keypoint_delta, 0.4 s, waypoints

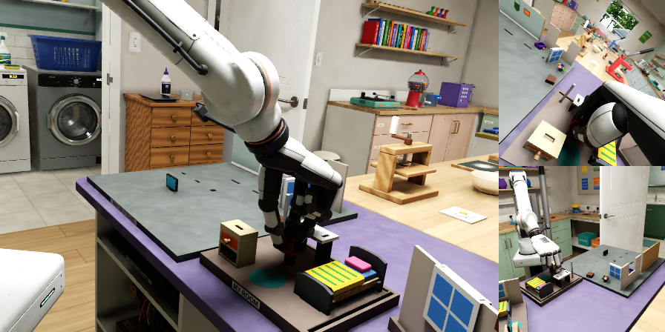R 93 299 678, 4 100 4, 78 -5 62, 10, tips 21 50 176, 33 81 178, 9 81 177, -14 60 80, -31 59 73. Base. Camera 378, 2 26 96, 100 -10 0

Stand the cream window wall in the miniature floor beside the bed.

R500490501498501495505501500t500500500i500503500m500503500r500496508l501496509 B500500500
